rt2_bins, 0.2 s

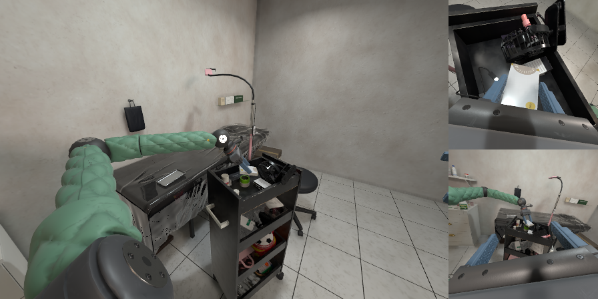R 646 -18 1123, -9 99 -7, 92 11 38, 110. L 683 538 900, 50 -44 -75, -66 -75 -1, 65. Camera 121 74 1296, 61 70 -38, 75 -66 0

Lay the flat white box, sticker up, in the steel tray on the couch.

0 127 129 128 128 128 128 0 109 147 158 128 123 148 111
